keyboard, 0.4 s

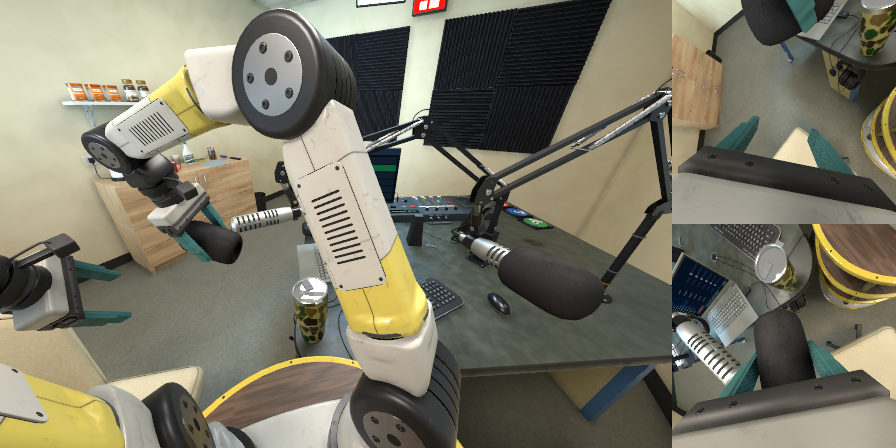R -304 302 474, 21 93 28, -18 32 -93, 76. L -452 345 338, -1 77 64, 53 55 -65, 84. Camera 660, 0 46 89, 100 0 0

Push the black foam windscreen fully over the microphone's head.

R> a87 f19 w55 i4 q25 l12 x1
